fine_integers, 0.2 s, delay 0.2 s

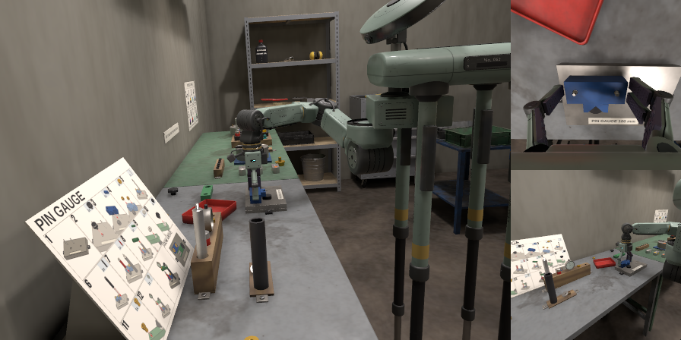R 594 -45 50, 0 0 -100, 19 -98 0, 102. Base. Camera 371 1189 446, 17 -95 -25, -99 -16 -7
59433,-4463,4966,-31263,-2922,-31,10194,0,0,0

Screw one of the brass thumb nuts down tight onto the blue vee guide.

61051,-3852,10523,-31267,-4749,-1028,10193,-22,-13,1
